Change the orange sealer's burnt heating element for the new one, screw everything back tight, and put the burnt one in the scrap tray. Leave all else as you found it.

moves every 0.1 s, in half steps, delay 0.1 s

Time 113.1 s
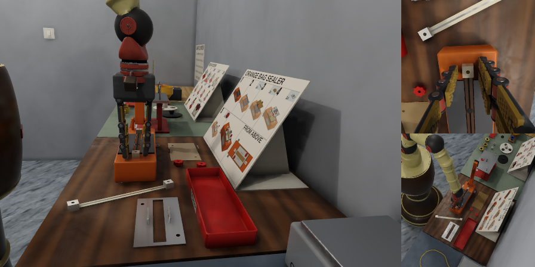C516 R464552410500600500401500485034e413391414

hold
hold
hold
hold
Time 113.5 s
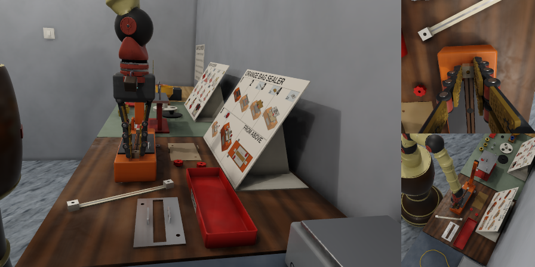C516 R464552410500600500401500485018e413391414

hold
hold
R497496501
R497486501
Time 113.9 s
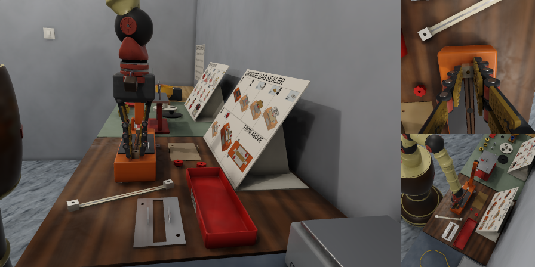C516 R464552410500600500401500485017e413391414

R497476501
R497468501
R497464501
R500464500
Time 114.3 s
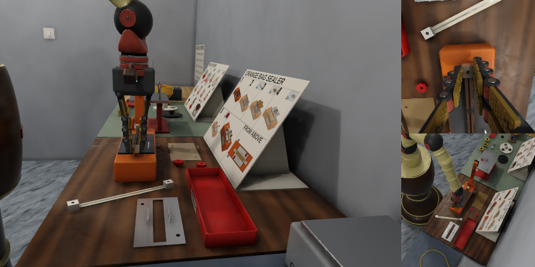C516 R464547411500600500401500485017e411389414

R498468499
R497480501
hold
R497498501
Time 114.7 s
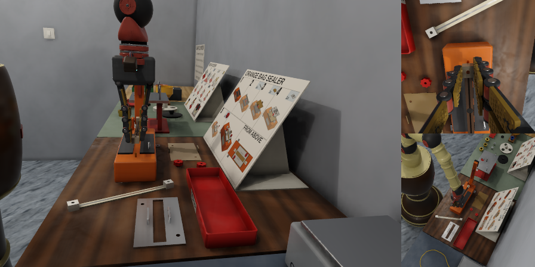C516 R464542411500600500401500485017e408385415

hold
R496496499
R486492492
R475490481
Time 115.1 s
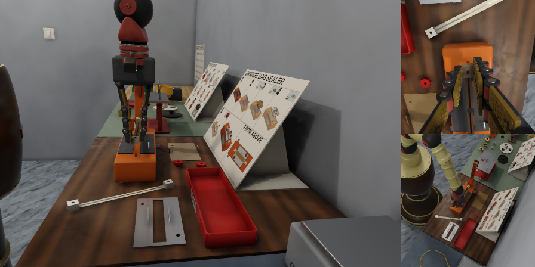C516 R464542410500600500401500485017e408385415

R456490465
R440494452
R429502446
R432512444
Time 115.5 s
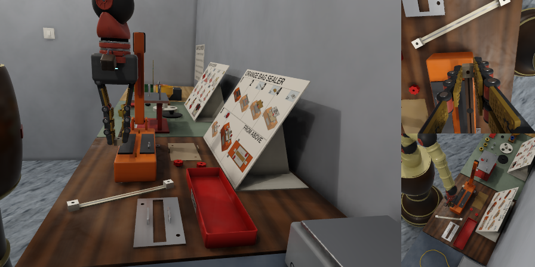C516 R452542400500600501401501485017e401381409

R447542459
R470570477499500502500
R488582493
R498574499
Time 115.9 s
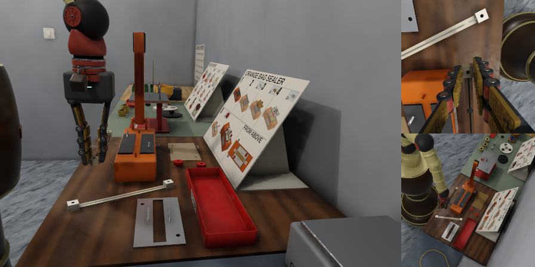C516 R445555394499600501401499485017e407389403

R495554502
R495532502
R497518501
R497514501
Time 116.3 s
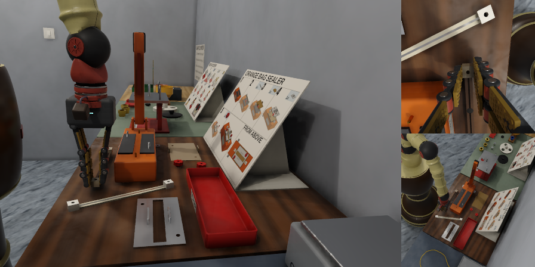C516 R444565394499600500401500485017e412396402

R497508501
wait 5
R497496501
hold
hold
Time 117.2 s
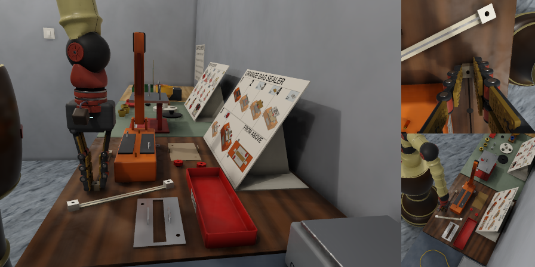C516 R444566394500600500401500485017e413398401

R497496501501500498516
hold
hold
hold
hold
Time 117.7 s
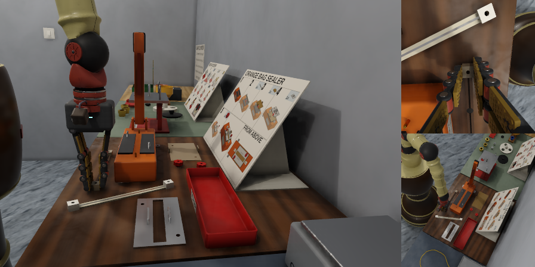C516 R444566394500600501401500485018e412397401

hold
hold
hold
R497490501
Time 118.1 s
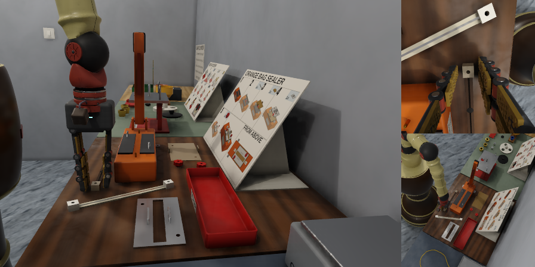C516 R444566394500600501401500485033e412397401

R497476501
R497462492500512500500
R496454479500534500500
R492460467499556502500
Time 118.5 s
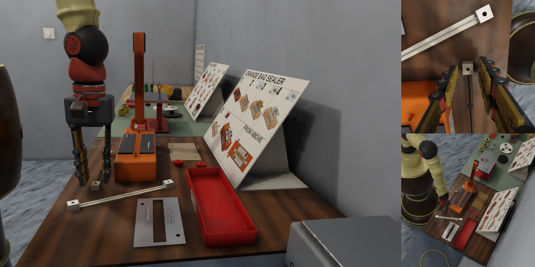C516 R444562393500600501401500488033e410394402

R489472457499572502500
R489480452499580502500
R488482450500582500500
R489484452498578499500
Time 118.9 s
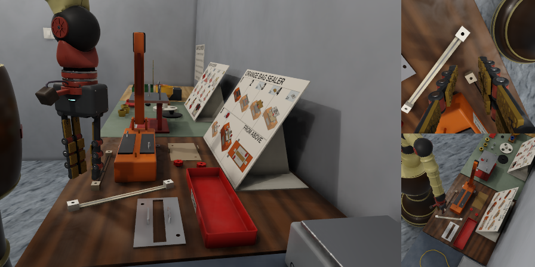C516 R443555384500600501407500538033e405390397

R489484457497572501500
R490486466497558501500
R495488476500542500500
R494492487500524500500
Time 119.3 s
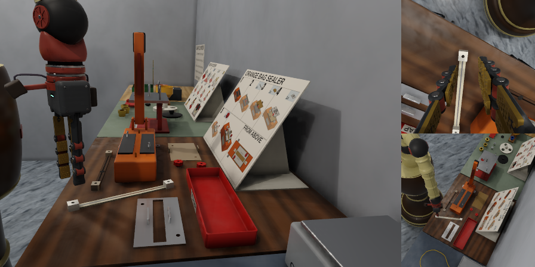C516 R441553374500600500443500582033e402388391

hold
hold
hold
R498508499
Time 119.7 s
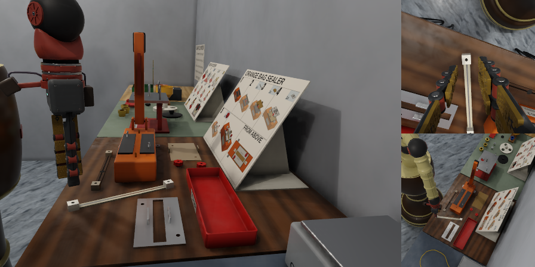C516 R440552373500600500448500586033e402388391

R497522497
R497534497
R497538497498502499500
R496534499
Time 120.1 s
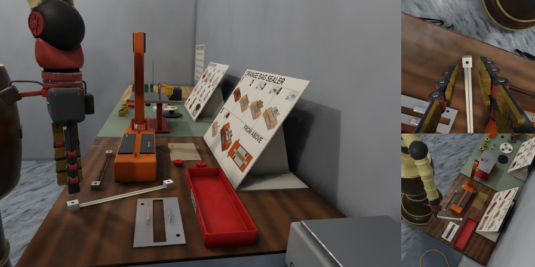C516 R440558373500600500448500586033e406393389

R496528500500500500500
R496524500
R496520500
hold
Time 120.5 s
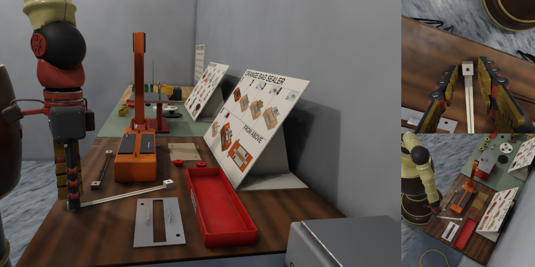C516 R440565372499600500449499586033e409398387

R500500500
R497498501500500500475
hold
hold
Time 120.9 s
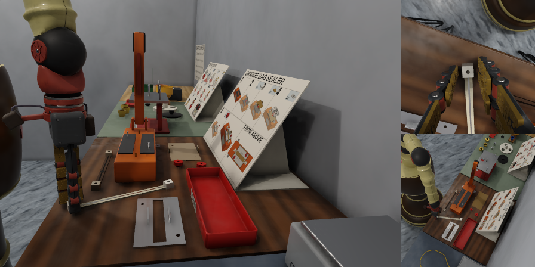C516 R440566372499600500449500586033e409398387

hold
hold
hold
hold
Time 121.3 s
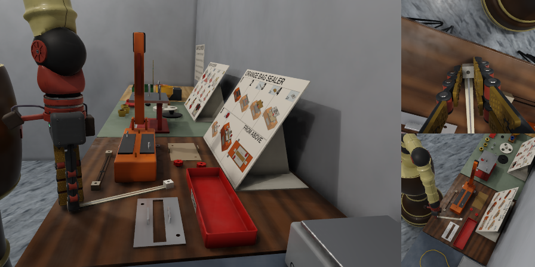C516 R440566372500600500449500586018e409398387

hold
hold
hold
R497486501
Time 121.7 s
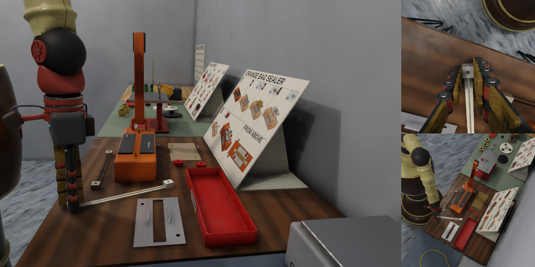C516 R440566372499600500449500586017e409398387

R498474499
R500462500
R500458500
R497464501
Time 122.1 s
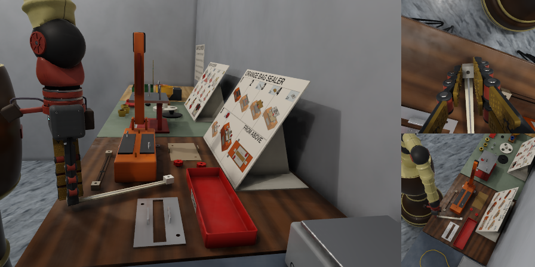C516 R440561372500600500449500586017e406393389

R497474501
R497486501
hold
hold
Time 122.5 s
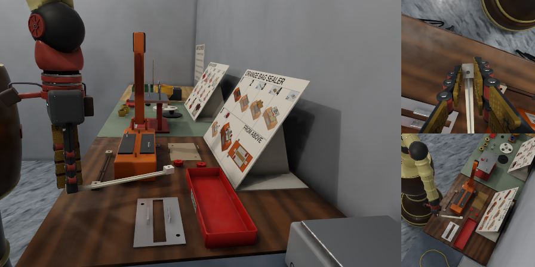C516 R440556372499600500449499586017e404391389

R498480499
R499460502
R501436507499492497500
R503428514500482500500
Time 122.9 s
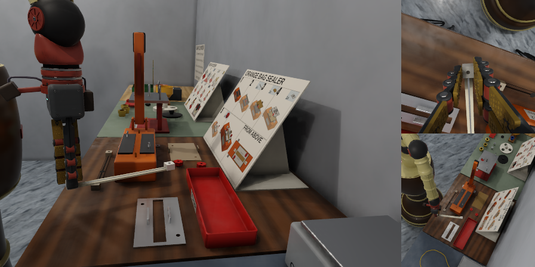C516 R440553372500600500449500586017e402388390

R515446528500466500500
R525474540502450501500
R533492548502442501500
R537496554500442500500
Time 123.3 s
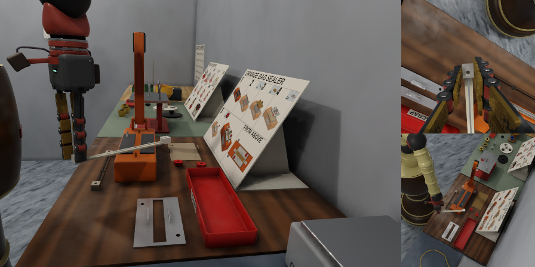C516 R444542379500600500425500567017e399381398

R539496559501442498500
R539496563503442499500
R541496568503444499500
R544498572503444499500
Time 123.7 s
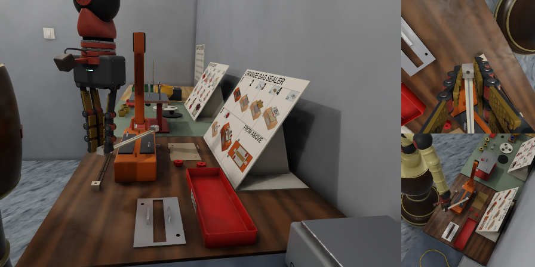C516 R453542392499600499404499529017e403383406

R540498568501450498500
R534500561501458498500
R524508548503468499500
R516514535503478499500
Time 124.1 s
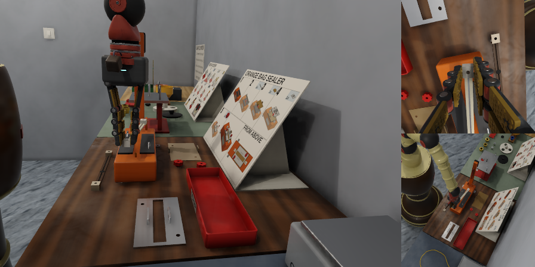C516 R462543407500600499400499493017e408385413

R508520518503488499500
R503522510501494498500
R500512504
R497502503
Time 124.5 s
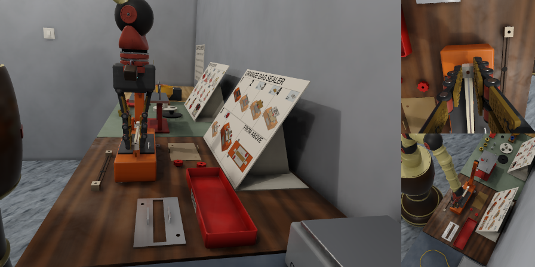C516 R464548410500600500401500485017e411388415

Re516500498
hold
hold
hold
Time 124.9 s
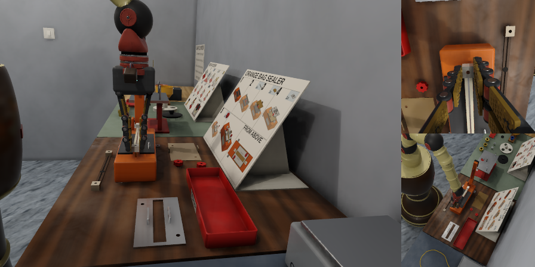C516 R464548411500600500401500485017e412388415

R498500499502500501500
R498504499
R498508499
R497508501
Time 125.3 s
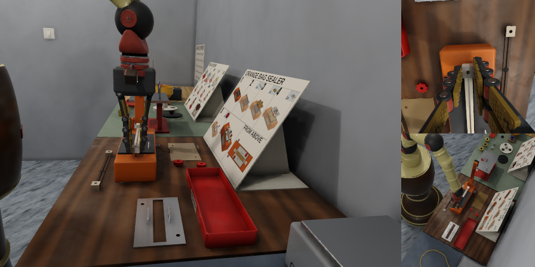C516 R464549410499600501401500485017e413389414

R497506501
R499504502
R497506501
R497506501
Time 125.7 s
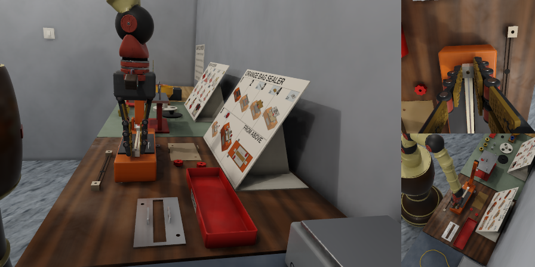C516 R464551410499600501401500485017e414391414

hold
R497496501
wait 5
R498496499500500500516
hold
hold
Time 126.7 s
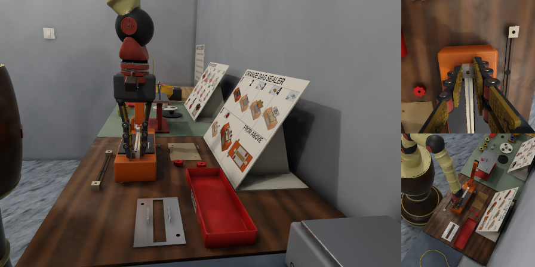C516 R464552410499600500401500485017e414391414

hold
hold
hold
hold
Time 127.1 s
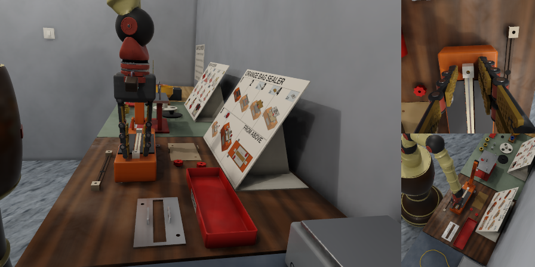C516 R464552410499600501401500485033e414391414

R497486501
R499470502500500500540
R509460521500500500540
R524464548500500500540
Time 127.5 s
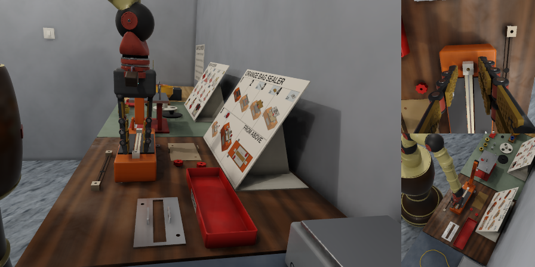C516 R465547412500600501401500485033e412388415

R538480571500500500540
R545494585500500500540
R548500590500500500540
R548498590500500500540
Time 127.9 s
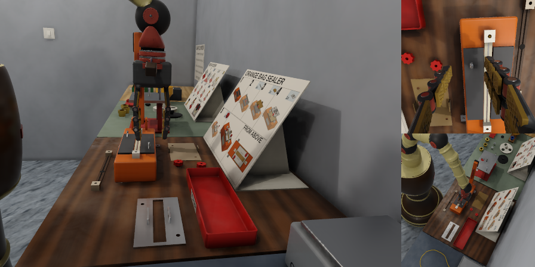C516 R474545429499600500401499485062e415390425

R545498592501500498540
R545498592501500498540
R545500592
R548502590
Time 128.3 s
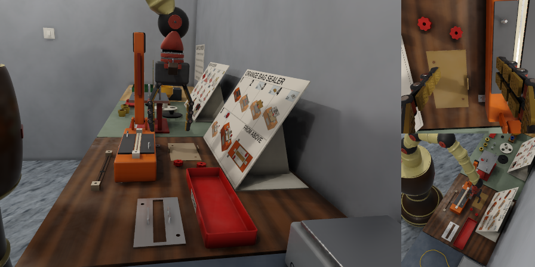C516 R483545447499600499401499485093e419394434

R540522577
R531546558
R515552532
R504542510
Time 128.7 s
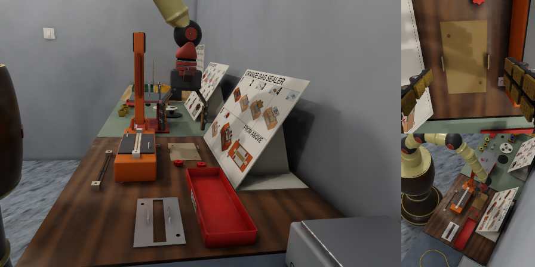C516 R492554463499600499401499485111e426405444

R497522497
R495506496
hold
hold
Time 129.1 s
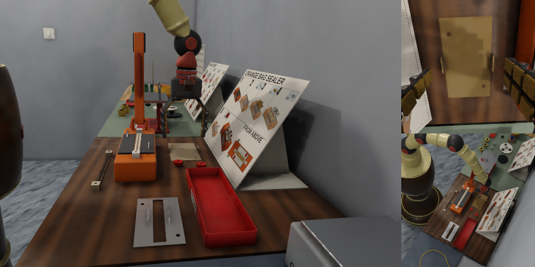C516 R492557463499600500401499485111e427407445

R500512500
R500528500
R496536499
R498534499501500498500
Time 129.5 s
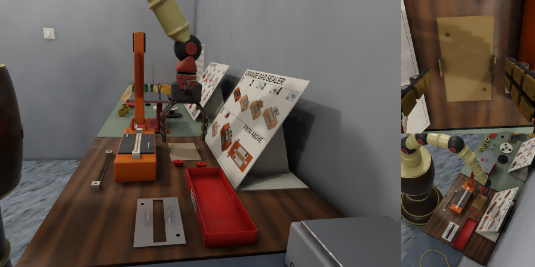C516 R492562463499600500401499485111e428410445

R498530499
R498522499
R498512499
hold
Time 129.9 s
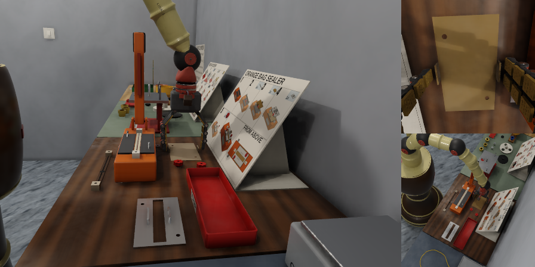C516 R492568463500600500401500485111e431415445

hold
R497494501500500500481
hold
hold
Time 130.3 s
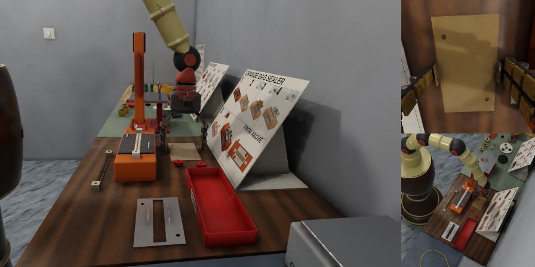C516 R492568463500600500401500485111e431415445

hold
hold
hold
hold
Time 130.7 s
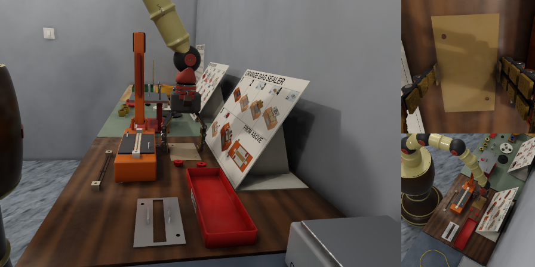C516 R492568463500600500401500485100e431415446

hold
R498496499
R498488499
R498476499
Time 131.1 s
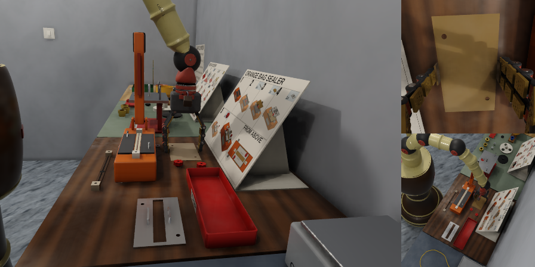C516 R492568463500600500401500485097e431415446

R498464499
R498458499
R498462499
R498472499
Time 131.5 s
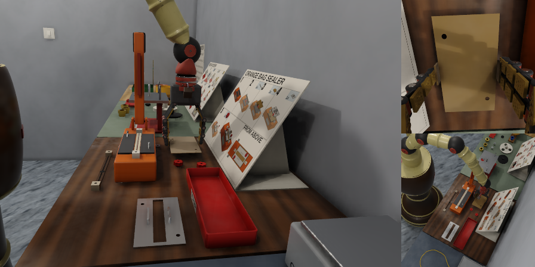C516 R492560463500600500401500485097e428409445

hold
R499492502
hold
hold
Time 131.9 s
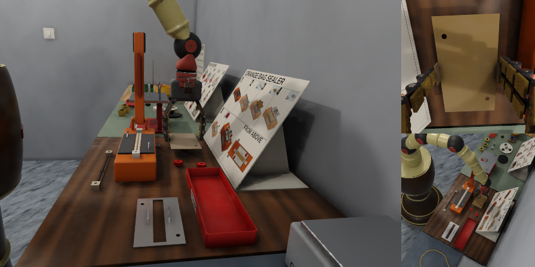C516 R492559463500600500401500485097e427409445

R498482499
R497462497
R491438494
R480428485
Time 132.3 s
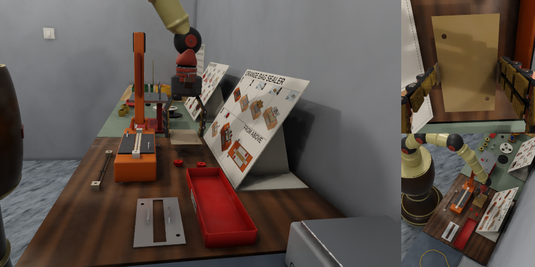C516 R491552462500600500401500485097e424403444

R457444468
R434470450
R423488441
R421494438
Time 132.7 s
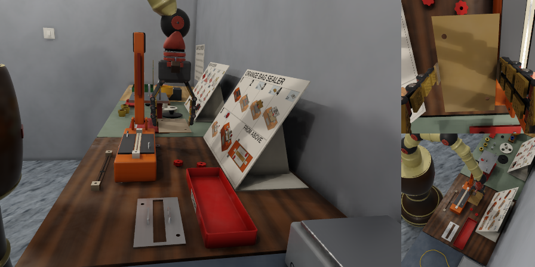C516 R479544453500600500401501485097e416392438

R423498439
R426498442
R437500453
R452502463
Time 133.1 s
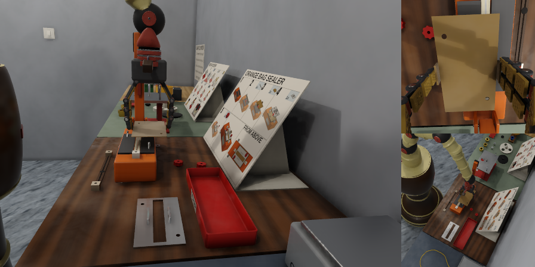C516 R464545440500600501401500485097e409386431

R470510477499500502500
R481516488
R491510494
hold
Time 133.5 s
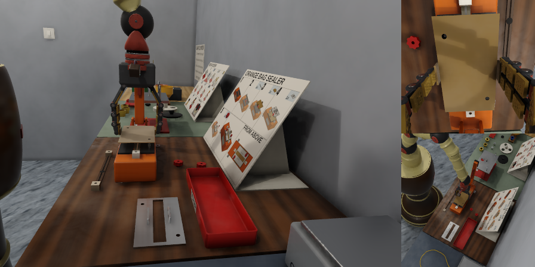C516 R460548437499600500401499485097e410387430

hold
hold
hold
R497502501
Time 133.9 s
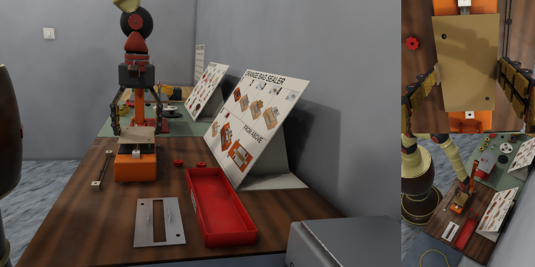C516 R460547437499600500401499485097e409387429

R497506501
R497508501500498500500
R497506501
R498506499
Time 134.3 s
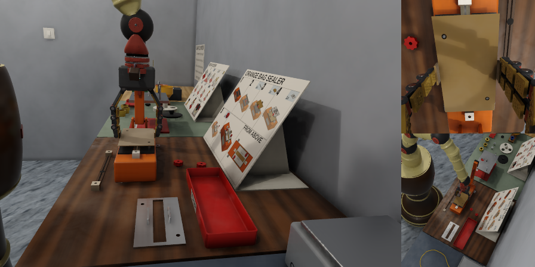C516 R460550437499600500401499484097e411388430

R498508499
R498508499
R497506501
R497506501
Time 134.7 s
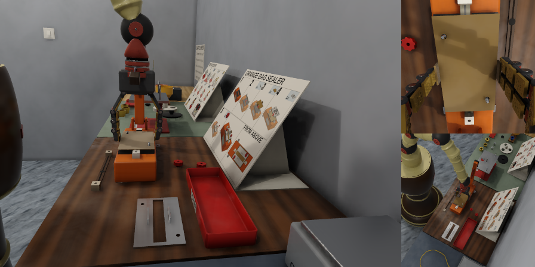C516 R460552437499600500401499484097e412390430

R498506499
R498502499
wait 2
R497498501500500500514
hold
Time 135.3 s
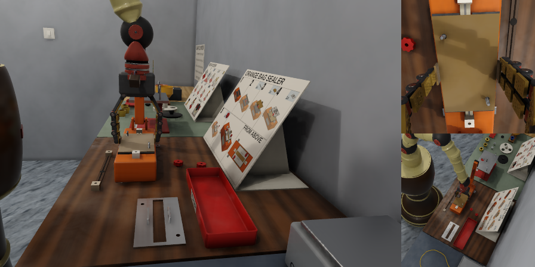C516 R460553437499600500401499484097e413391430

hold
hold
hold
R498496499
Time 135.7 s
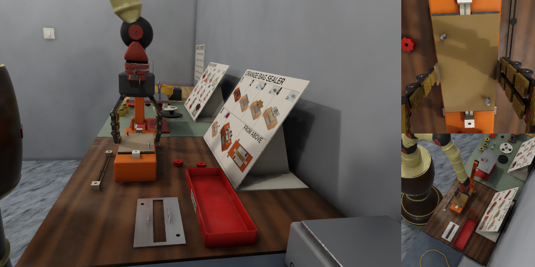C516 R460553437499600500401499484103e413391430

hold
hold
R498488499
R498472499
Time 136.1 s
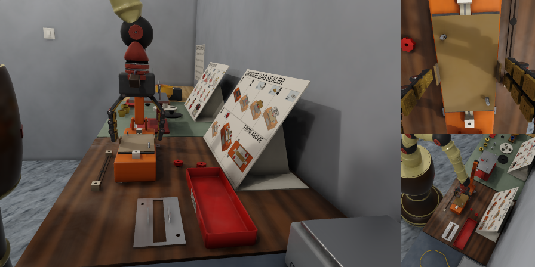C516 R460553437499600500401499484111e412391430

R504462484500500500460
R512464453500500500460
R523474423500502500460
R529488406
